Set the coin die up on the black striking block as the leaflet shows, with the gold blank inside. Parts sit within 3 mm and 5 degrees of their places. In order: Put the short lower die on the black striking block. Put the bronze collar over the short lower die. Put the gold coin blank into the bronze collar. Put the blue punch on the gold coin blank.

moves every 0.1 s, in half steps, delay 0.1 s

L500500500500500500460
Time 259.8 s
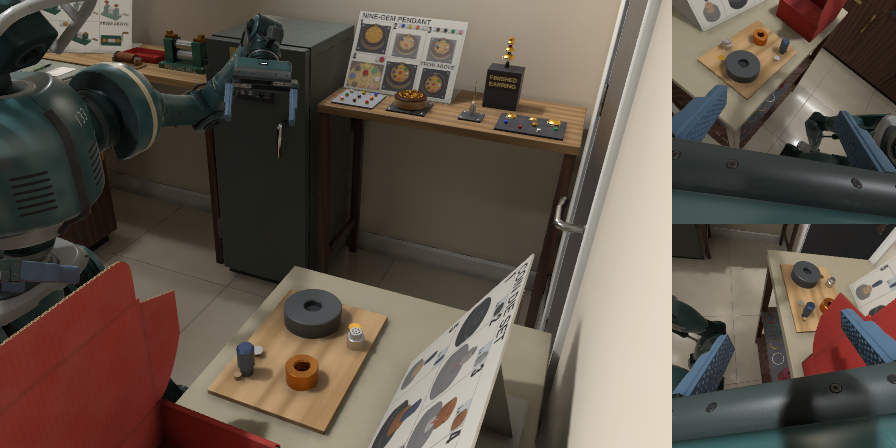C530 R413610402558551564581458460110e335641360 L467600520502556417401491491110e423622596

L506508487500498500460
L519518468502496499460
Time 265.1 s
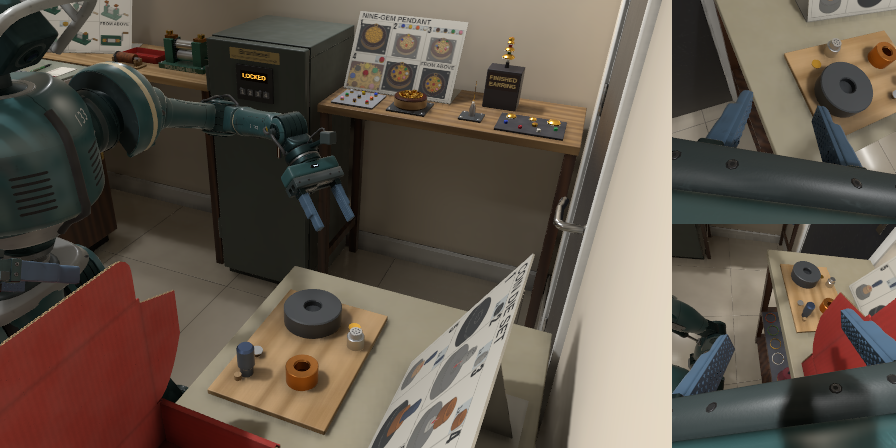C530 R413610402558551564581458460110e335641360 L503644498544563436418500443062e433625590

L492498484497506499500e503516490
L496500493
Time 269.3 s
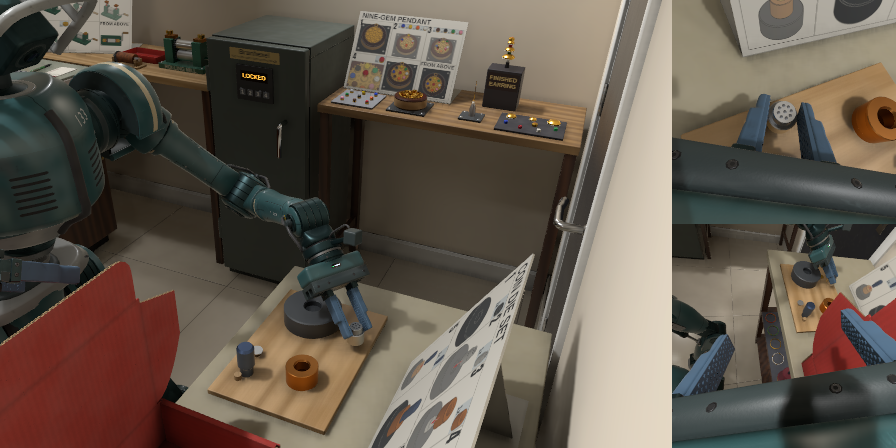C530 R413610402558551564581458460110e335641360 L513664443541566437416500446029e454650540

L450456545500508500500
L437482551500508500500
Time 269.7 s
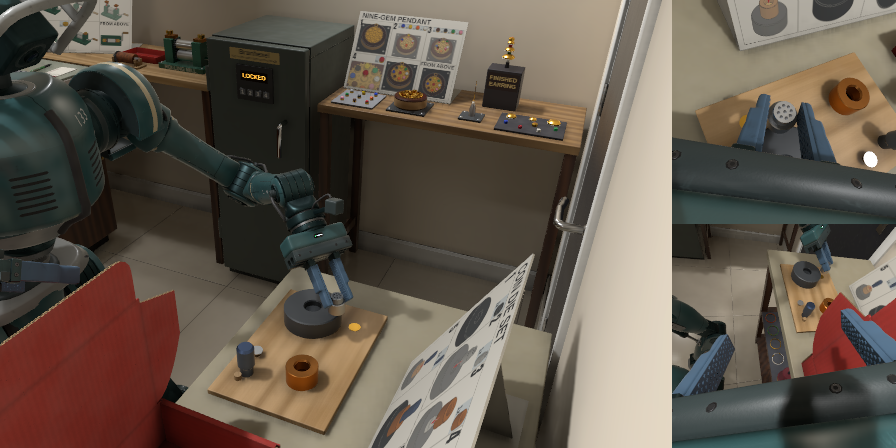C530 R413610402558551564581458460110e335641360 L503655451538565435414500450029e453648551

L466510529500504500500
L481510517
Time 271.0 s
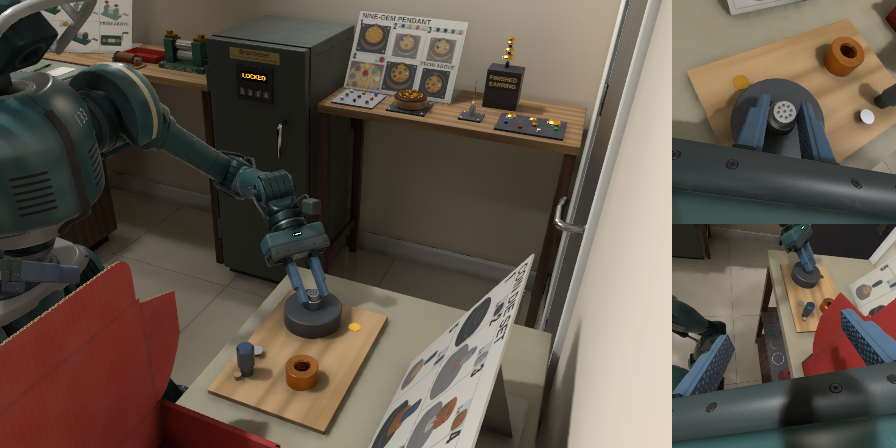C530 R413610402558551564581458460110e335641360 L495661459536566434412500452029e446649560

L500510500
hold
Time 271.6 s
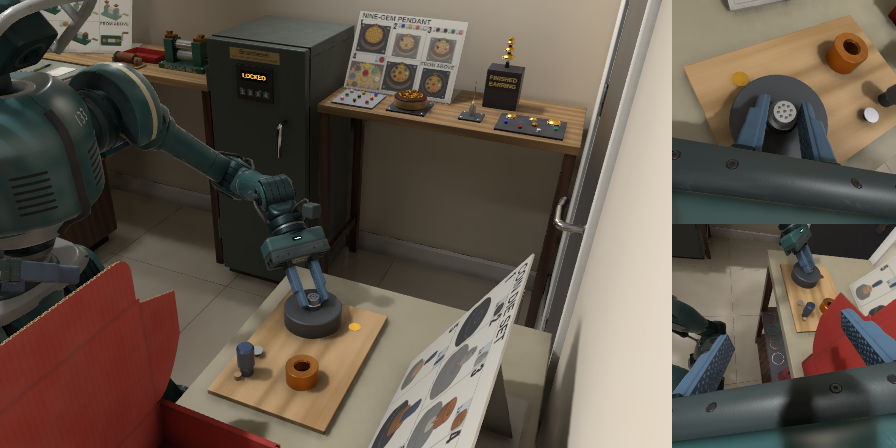C530 R413610402558551564581458460110e335641360 L495662459536565433412500452034e445650560

L500502500500500500535
hold
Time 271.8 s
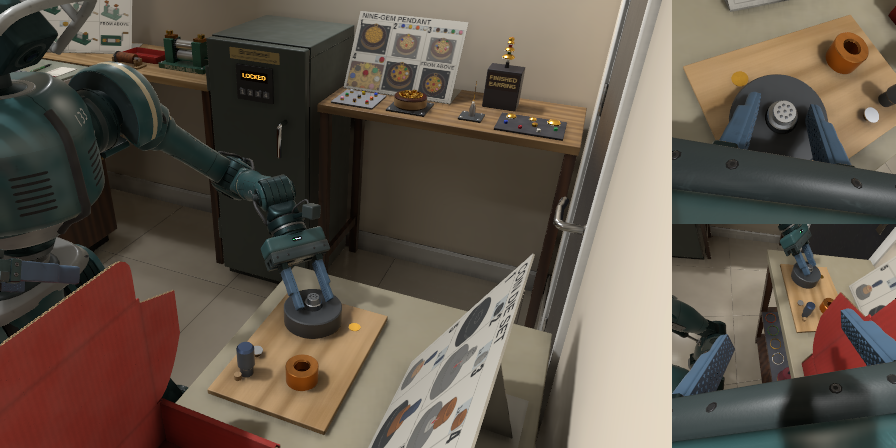C530 R413610402558551564581458460110e335641360 L495662459536565433412500452052e445650560

hold
hold
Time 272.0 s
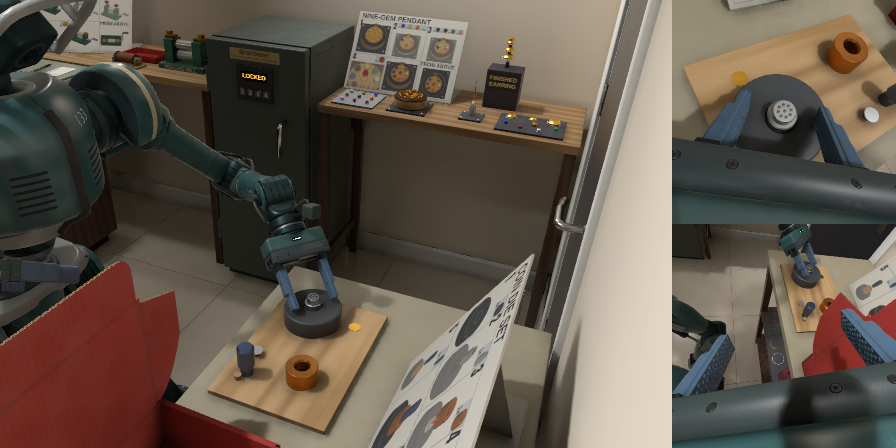C530 R413610402558551564581458460110e335641360 L495662459536565433412500452070e445650560

hold
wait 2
L501488496
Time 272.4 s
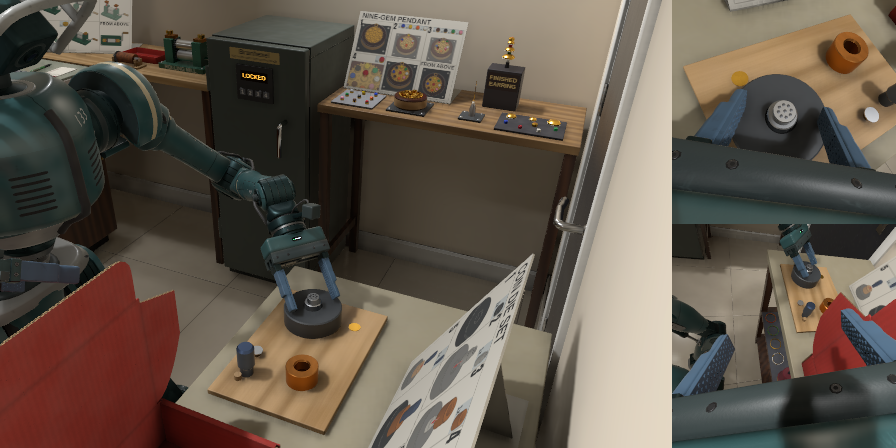C530 R413610402558551564581458460110e335641360 L495662459536565433412500452074e445650560

L499474485
L495470460500508500500
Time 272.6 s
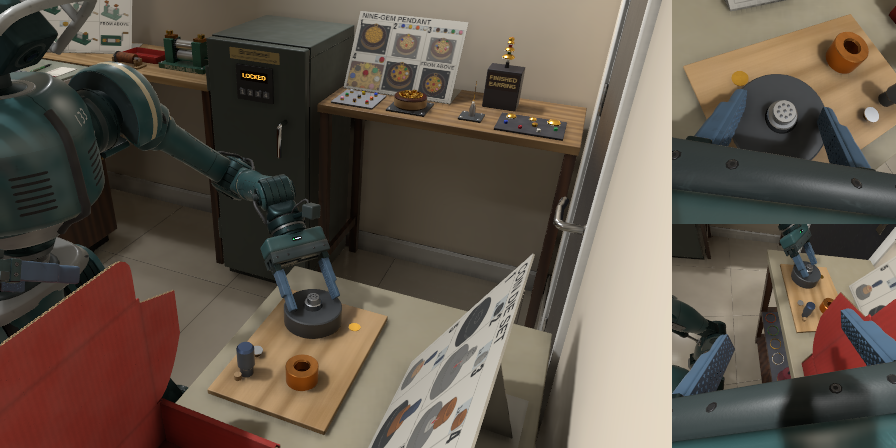C530 R413610402558551564581458460110e335641360 L495662458536566434412500452074e445650560

L491478437502518499500
L488492424500526500500
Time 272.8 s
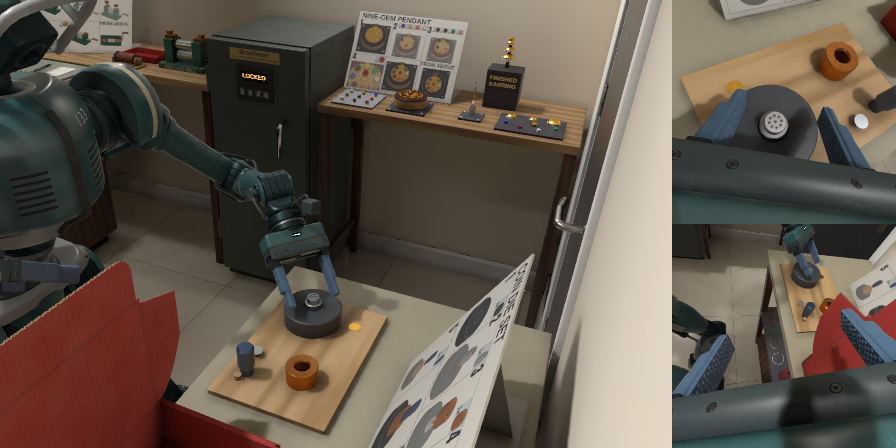C530 R413610402558551564581458460110e335641360 L494658454534565433411500454074e448649556

L487502418500530500500
L486506416500532500500
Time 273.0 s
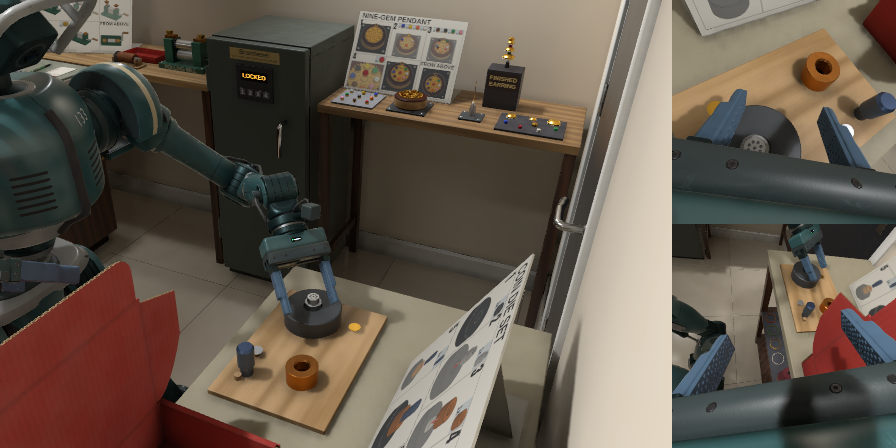C530 R413610402558551564581458460110e335641360 L493657446528566430407500463074e452649550

L487506420500530500500
L490506434500522500500
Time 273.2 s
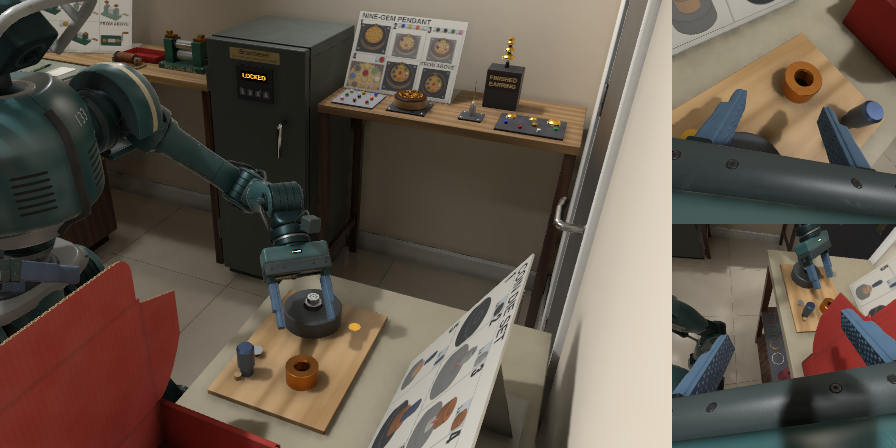C530 R413610402558551564581458460110e335641360 L492658437519566427403500475074e455649542

L492506452500514500500
L496504476
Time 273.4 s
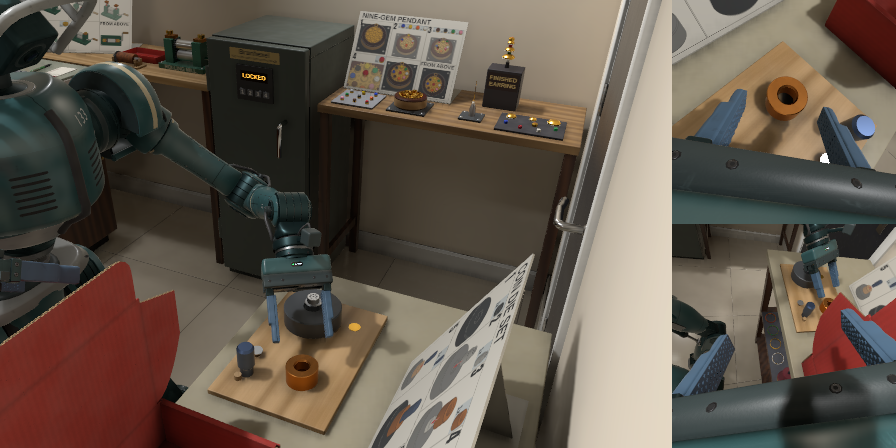C530 R413610402558551564581458460110e335641360 L490659429512566426401500484074e457648536

L500500494
hold
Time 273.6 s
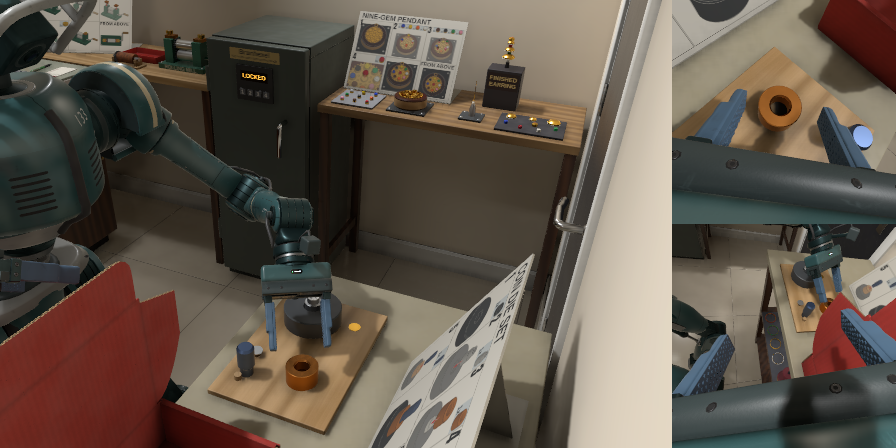C530 R413610402558551564581458460110e335641360 L490659426510566426401500487074e457648533

hold
L504512486
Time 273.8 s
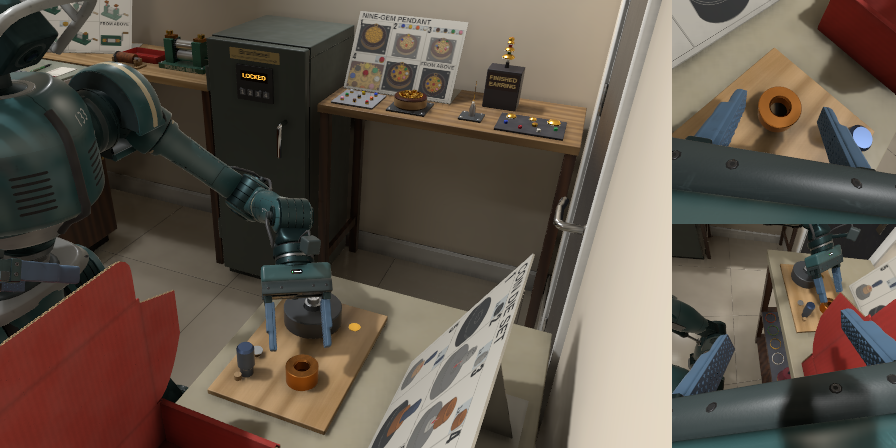C530 R413610402558551564581458460110e335641360 L490659426510566426401500486074e457648533

L504526475
L505532477
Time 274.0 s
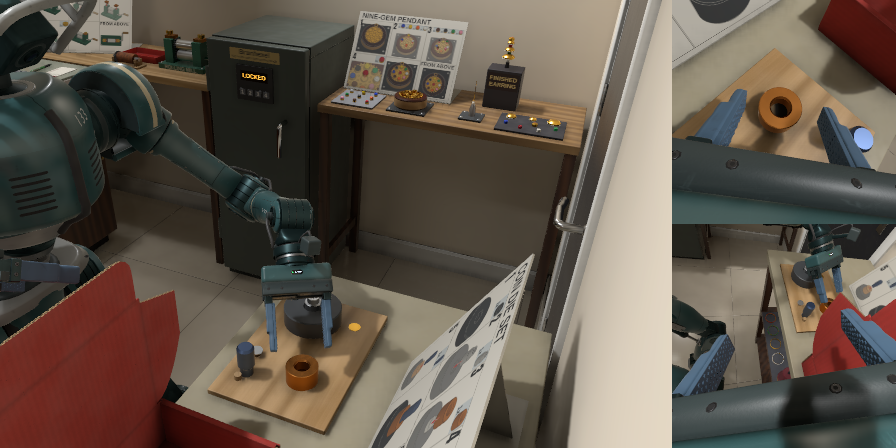C530 R413610402558551564581458460110e335641360 L490659426511566426401500486074e457648532

L504530486
L502524493
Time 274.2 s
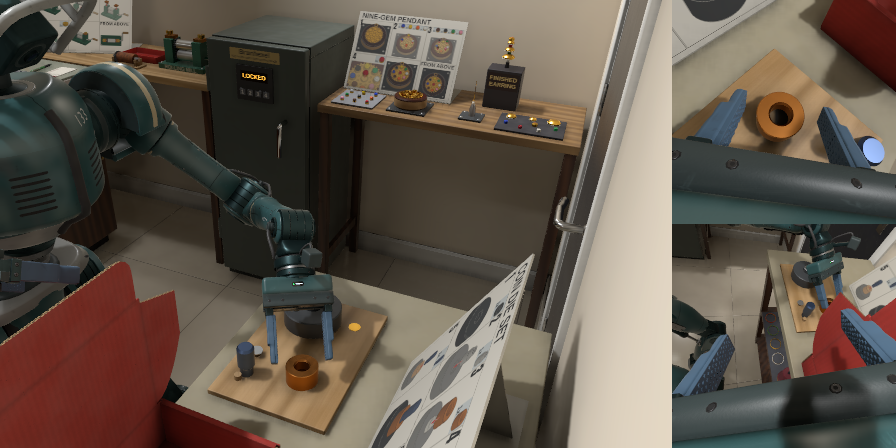C530 R413610402558551564581458460110e335641360 L491664422510566426401500486074e457649530

L499518496
L499512498
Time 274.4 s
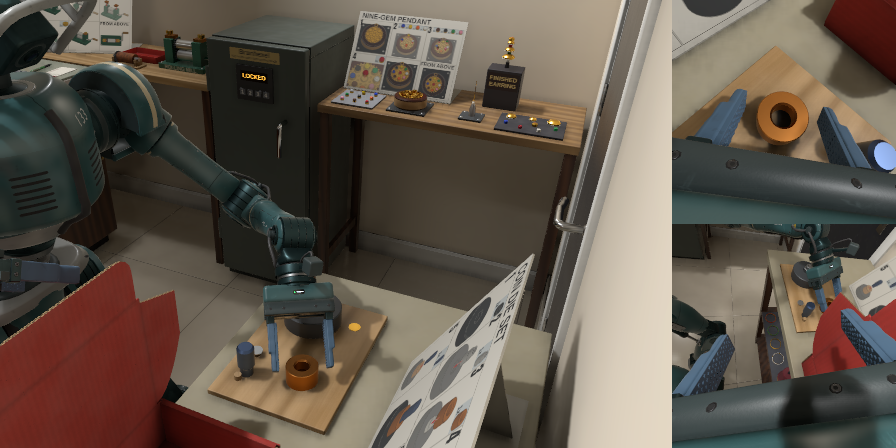C530 R413610402558551564581458460110e335641360 L491666421510566426401500486074e456650529

hold
hold
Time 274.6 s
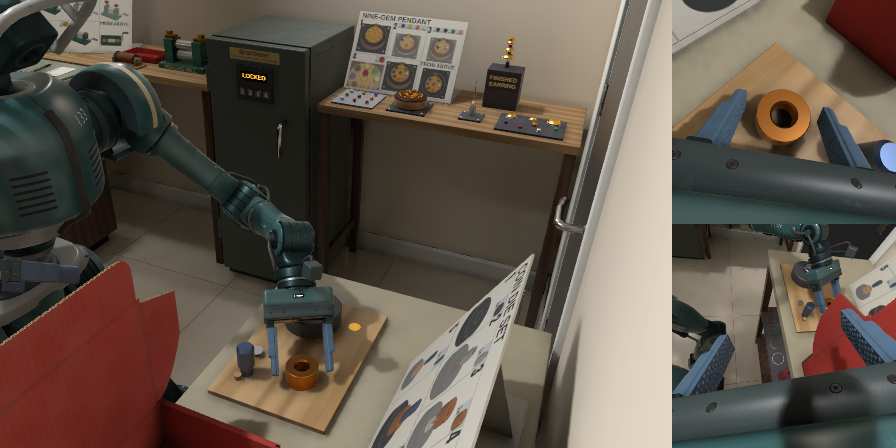C530 R413610402558551564581458460110e335641360 L491668421510566426401500486074e456650529

hold
L500500500500500500469
hold
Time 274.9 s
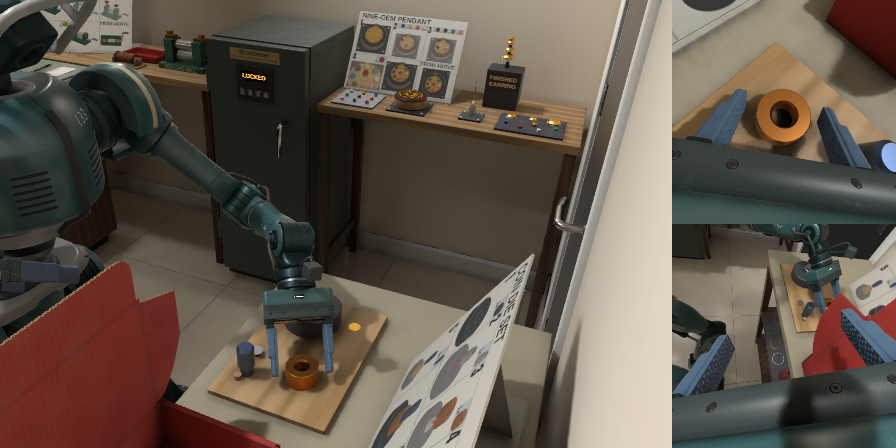C530 R413610402558551564581458460110e335641360 L491668421510566426401500486074e456650529

hold
hold
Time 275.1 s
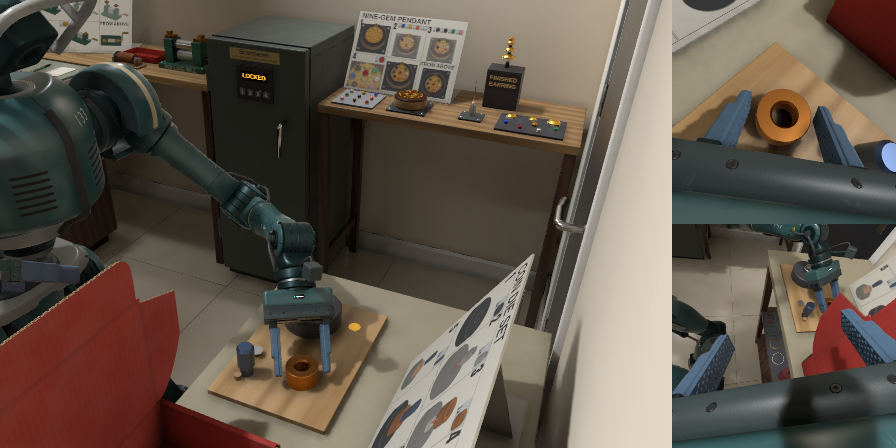C530 R413610402558551564581458460110e335641360 L491668421510566426401500486060e456650529

hold
hold
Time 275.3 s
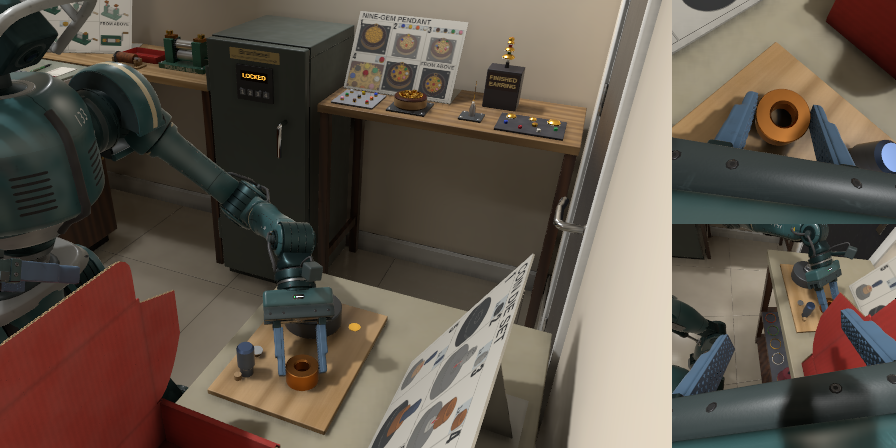C530 R413610402558551564581458460110e335641360 L491668421510566426401500486053e456650529

L501488502
L501468502
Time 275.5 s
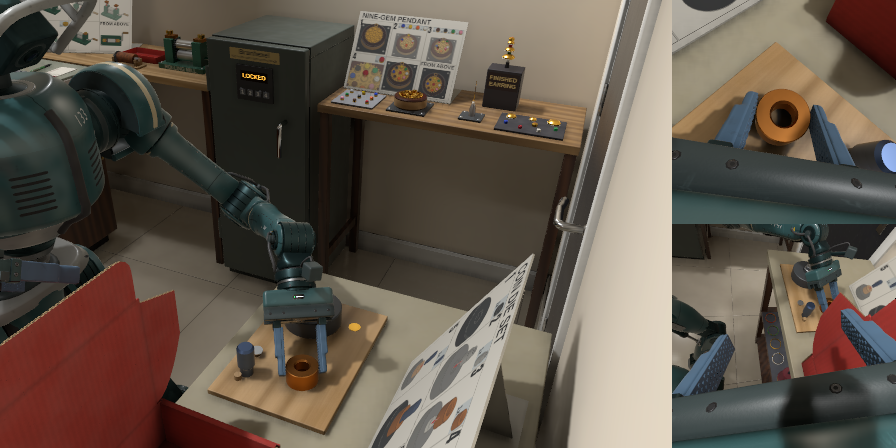C530 R413610402558551564581458460110e335641360 L491668421510566426401500486053e456650529

L501442510498496501500
L503424527500488500500
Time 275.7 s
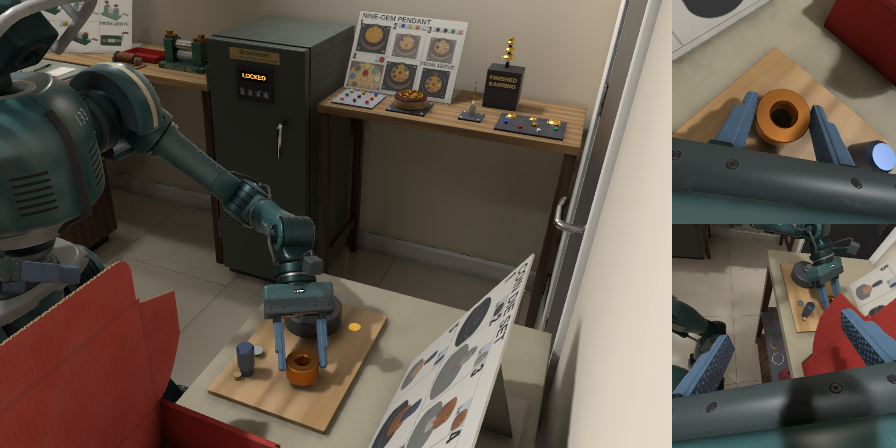C530 R413610402558551564581458460110e335641360 L491664422511566426401500486053e456649529

L507424551500480500500
L509446575500476500500e495498553
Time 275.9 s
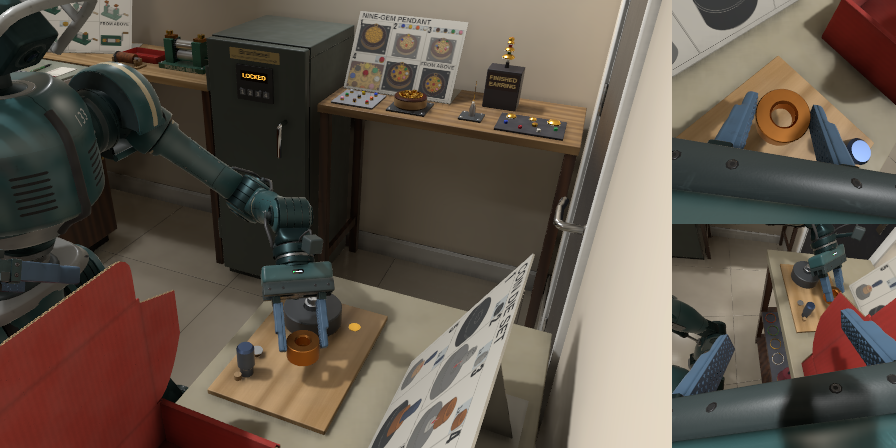C530 R413610402558551564581458460110e335641360 L491655425515566427402500480053e458647530

L511472593500474500500
L511490600500474500500
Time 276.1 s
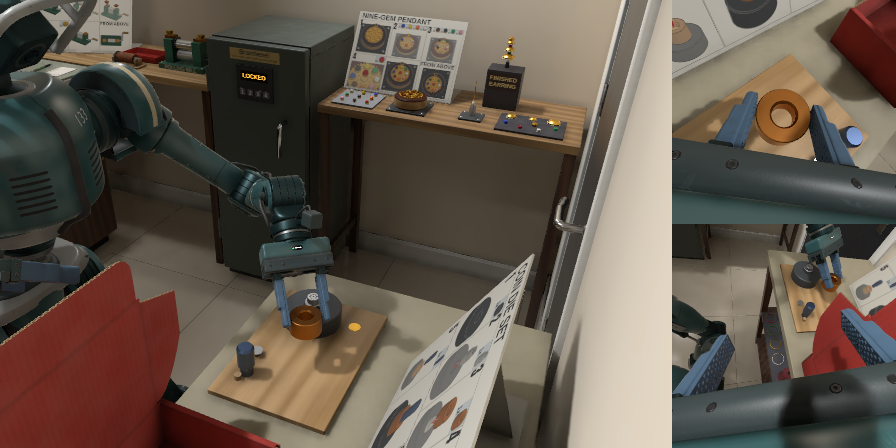C530 R413610402558551564581458460110e335641360 L492651434522566429404500471053e458646536

L510498596500476500500
L507502587500480500500
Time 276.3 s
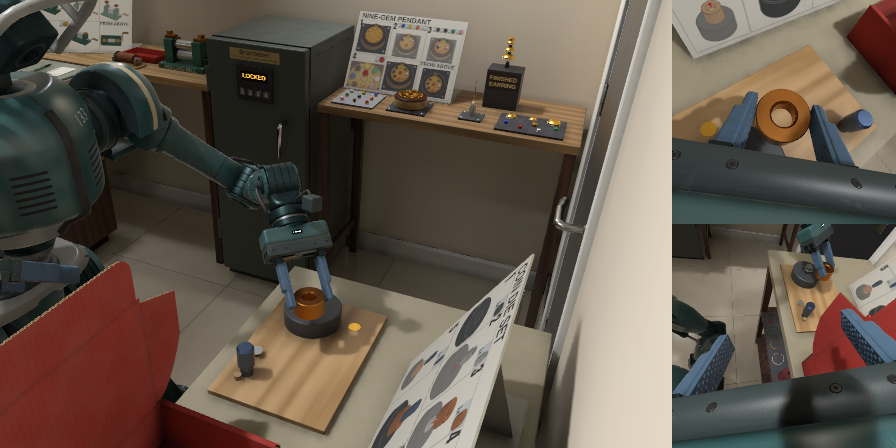C530 R413610402558551564581458460110e335641360 L494650445529566431408500462053e456647544

L506506568500486500500
L504508543
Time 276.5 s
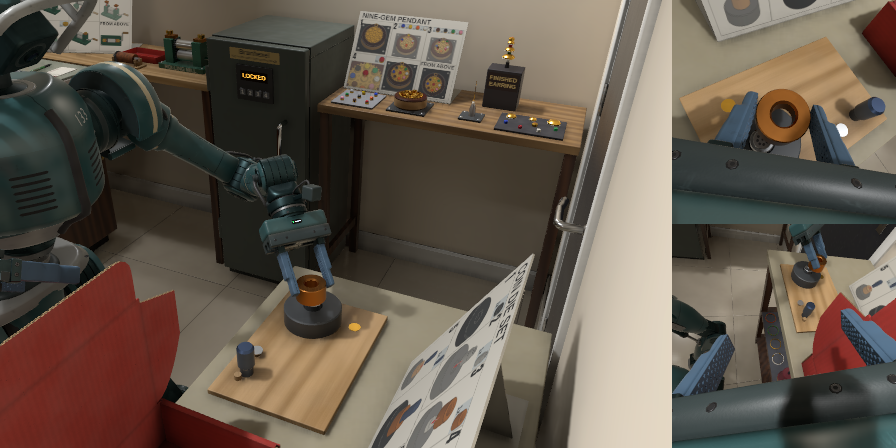C530 R413610402558551564581458460110e335641360 L494650454533566433410500456053e453647553

L503508522
L501504508
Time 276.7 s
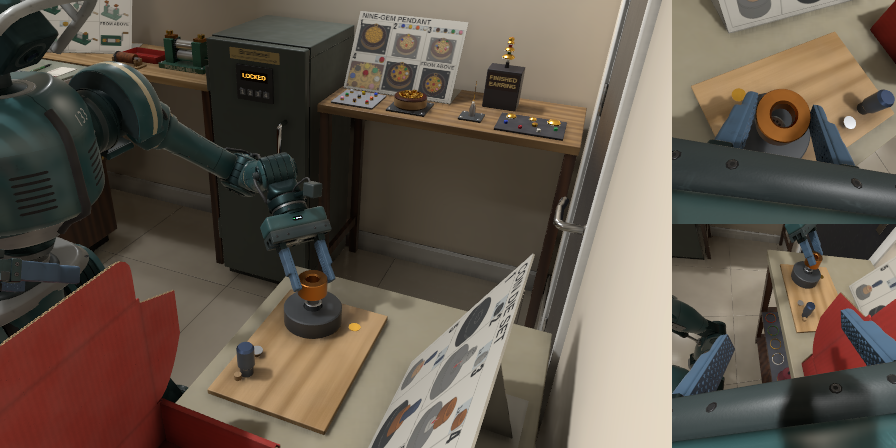C530 R413610402558551564581458460110e335641360 L495651458534566433411500454053e451646557

hold
hold
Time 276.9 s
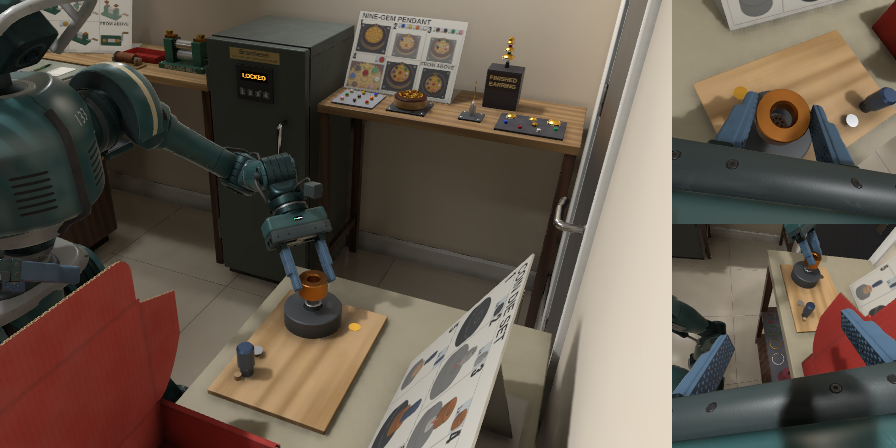C530 R413610402558551564581458460110e335641360 L495652458534566433411500454053e450646559

L501506502
L501516504
L501518504
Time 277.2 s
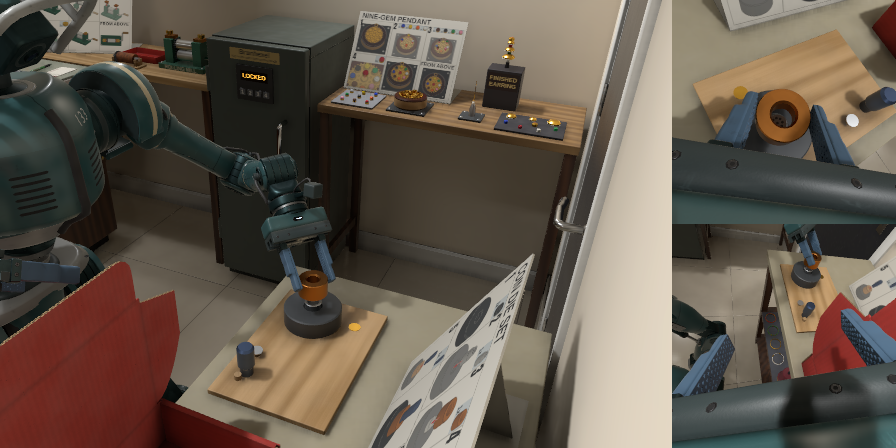C530 R413610402558551564581458460110e335641360 L495652458534567433411500454053e450646559

L501514502
L500514500
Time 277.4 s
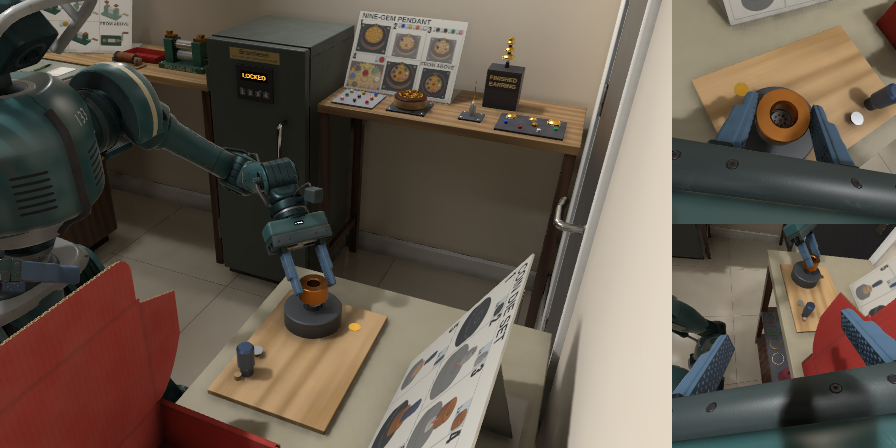C530 R413610402558551564581458460110e335641360 L495654459534567434411500454053e449647559

L500514500
L498512501
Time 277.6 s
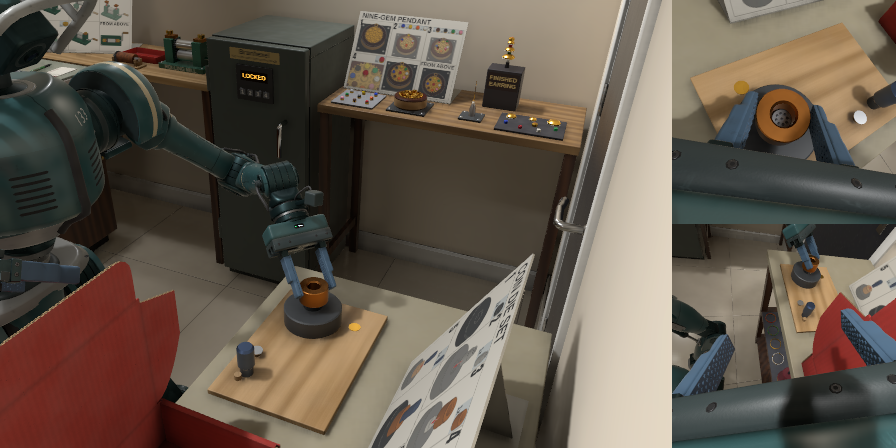C530 R413610402558551564581458460110e335641360 L495657459534567434411500454053e448647560

L499514503
L501508502
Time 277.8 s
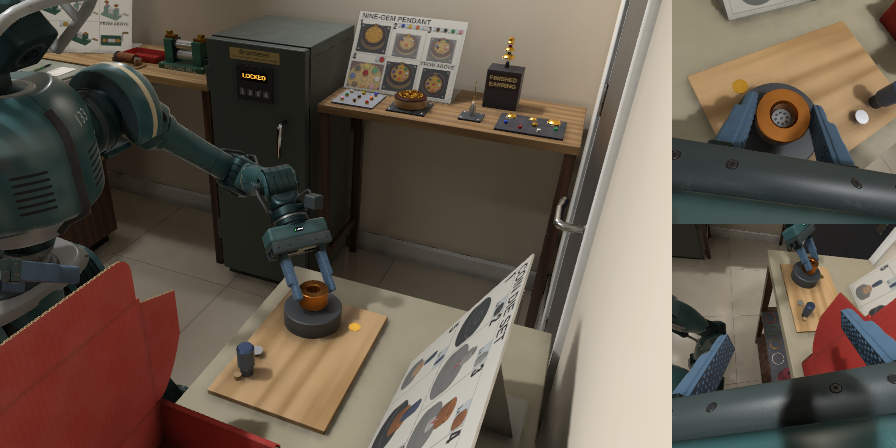C530 R413610402558551564581458460110e335641360 L495658458534566433411500455053e448648560

hold
hold
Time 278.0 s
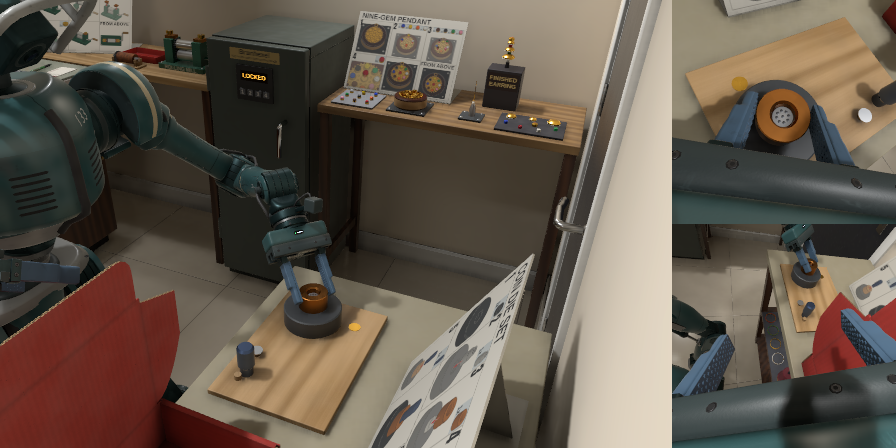C530 R413610402558551564581458460110e335641360 L495659458534566433411500455053e447648560

L501500502500500500511
hold
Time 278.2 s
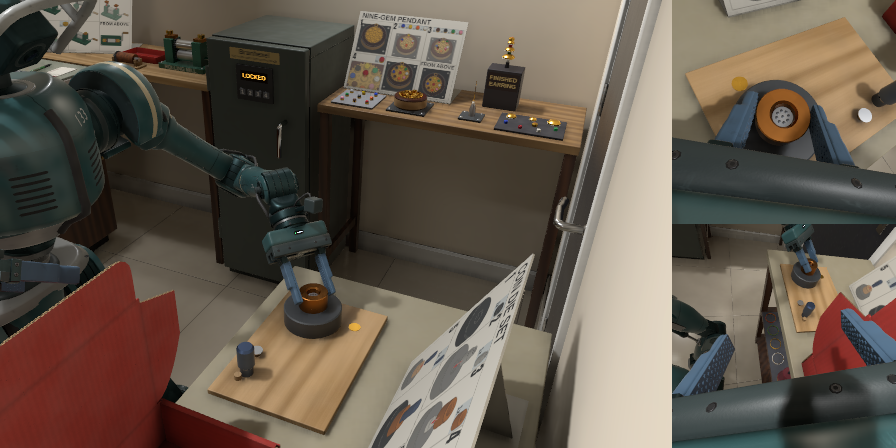C530 R413610402558551564581458460110e335641360 L495659458534566433411500455053e447648560

hold
hold
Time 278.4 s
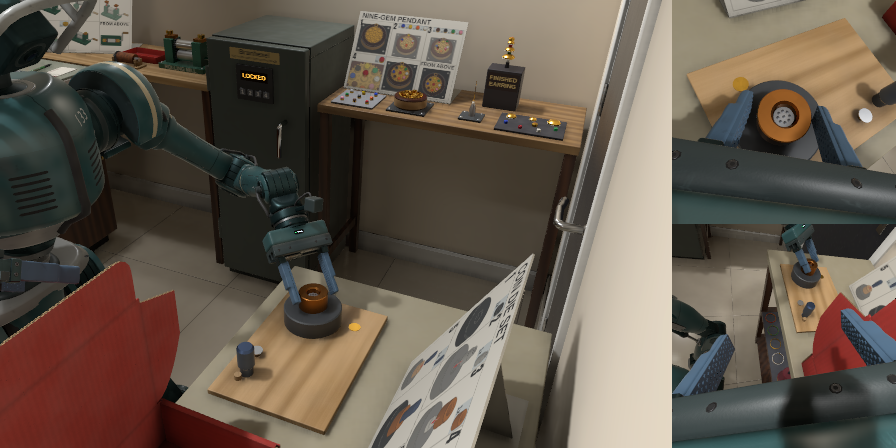C530 R413610402558551564581458460110e335641360 L495659459534566433411500455064e447648560

hold
hold
L501484497
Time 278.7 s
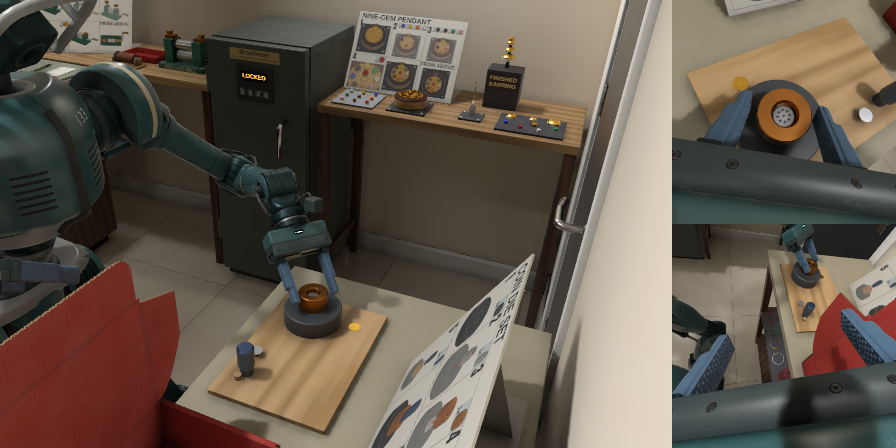C530 R413610402558551564581458460110e335641360 L495659459534566433411500455064e447648560

L506466498501498502500
L514462497509492508500
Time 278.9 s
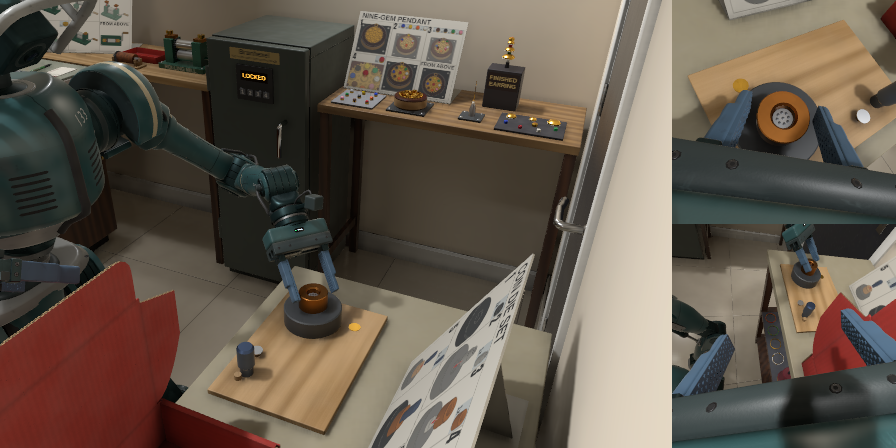C530 R413610402558551564581458460110e335641360 L495658459534566433411500455064e448648560

L522468497516484516500
L528480495520480521500
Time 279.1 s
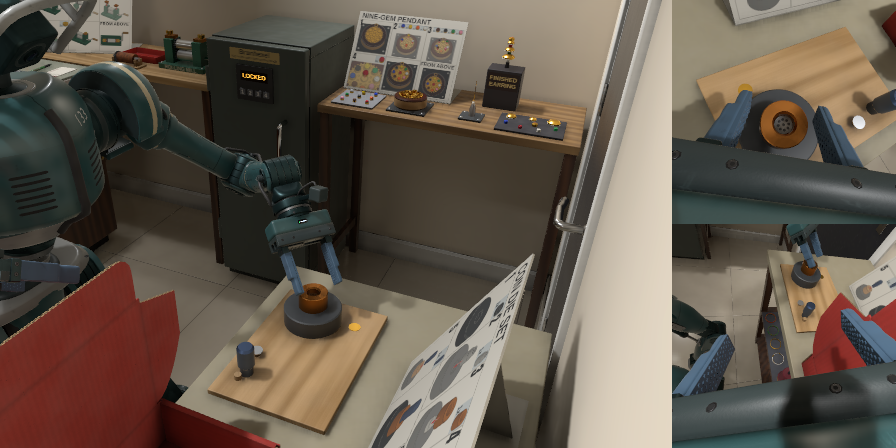C530 R413610402558551564581458460110e335641360 L497653458534570438413498451064e451646557

L532492493520480523500
L532502493520480521500
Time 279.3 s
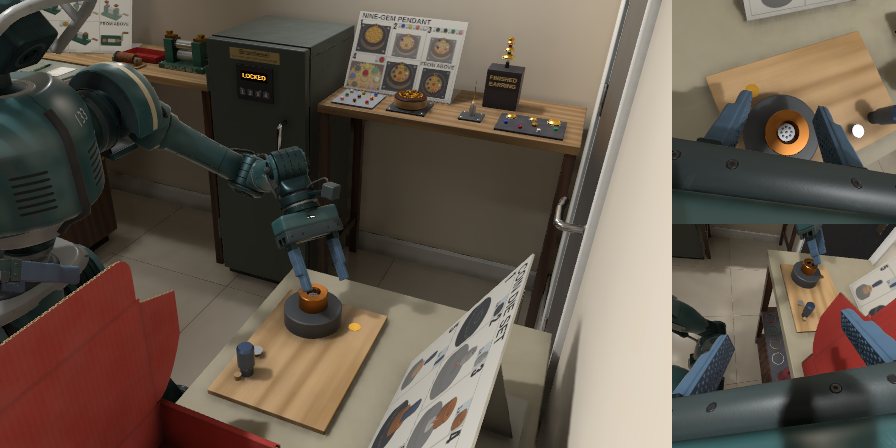C530 R413610402558551564581458460110e335641360 L501651458532578446417495444064e456644551

L530508494522480520500
L526514495522480520500
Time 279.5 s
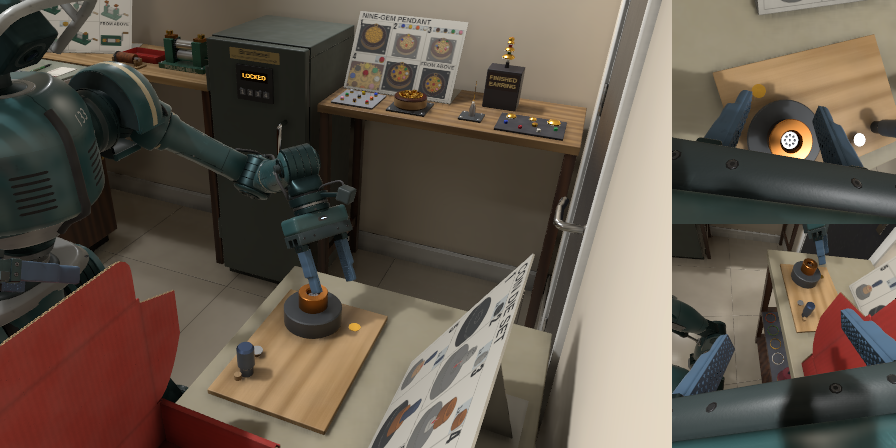C530 R413610402558551564581458460110e335641360 L504652457530584454422494437064e460641545

L526516495520480521500
L525520498520480521500
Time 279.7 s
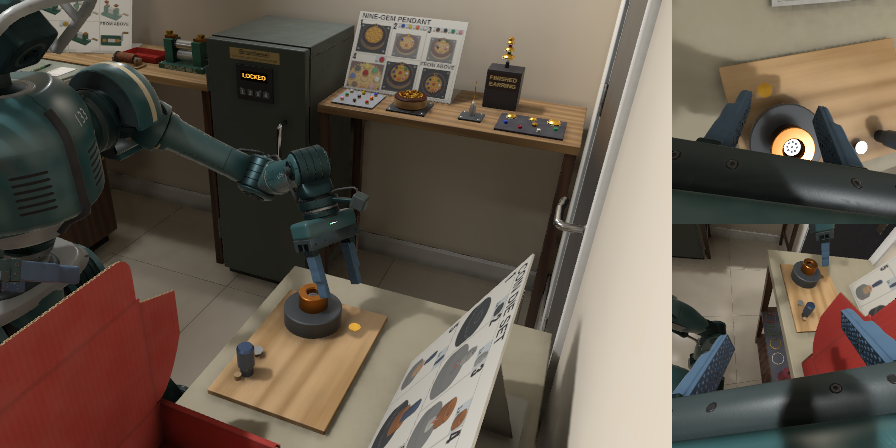C530 R413610402558551564581458460110e335641360 L507653456526589464428493431064e463639539

L522522497520480521500
L518526498520480521500
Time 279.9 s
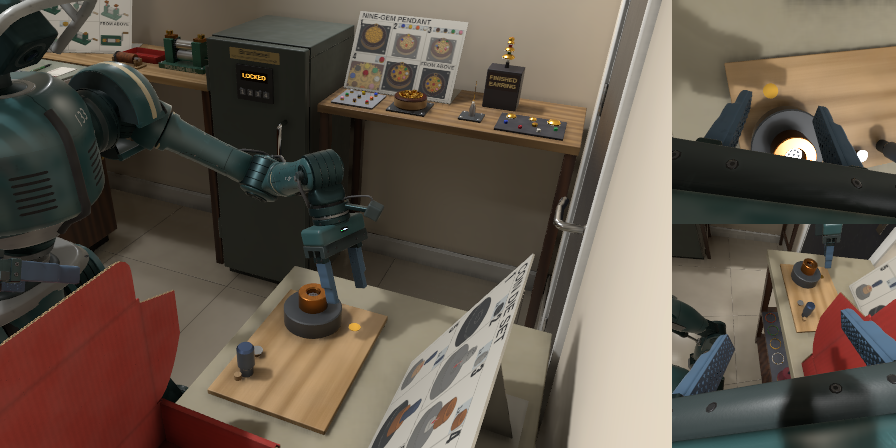C530 R413610402558551564581458460110e335641360 L509655456521594472434493425064e465636533

L516528499520480521500
L512534498522480520500
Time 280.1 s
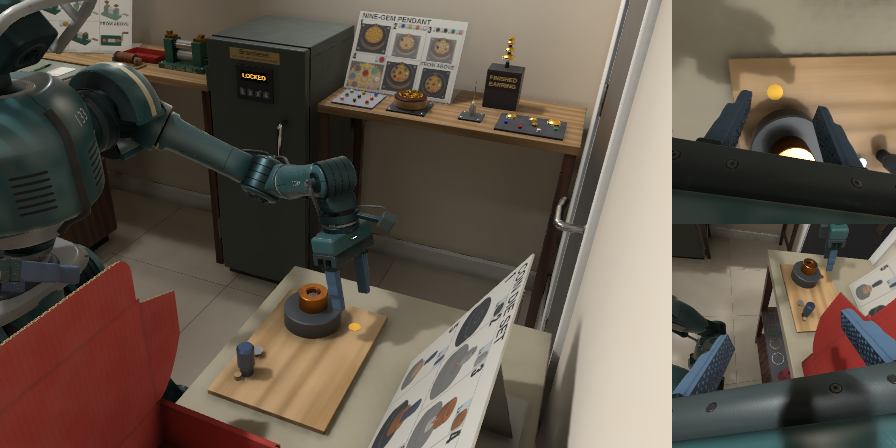C530 R413610402558551564581458460110e335641360 L511658456515597481440494420064e467634528

L508536499522482520500e510474461
L503540501519482519500e507478466
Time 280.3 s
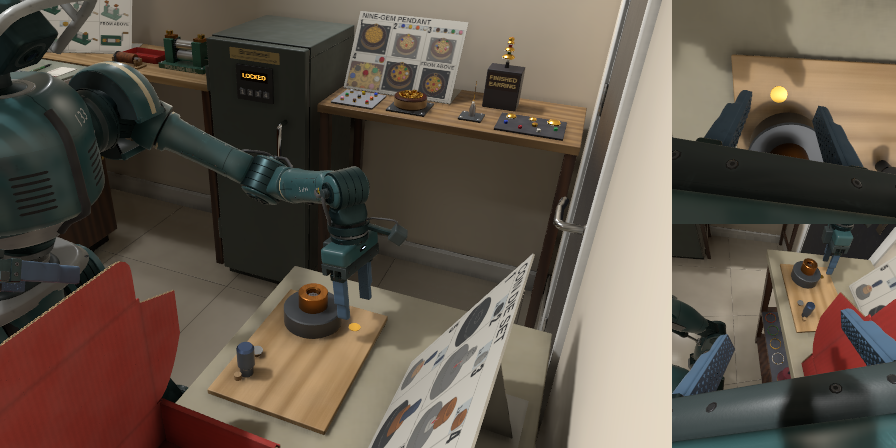C530 R413610402558551564581458460110e335641360 L512662456509599490447496415064e468632523

L501538502516484516500
L499524503510490509500
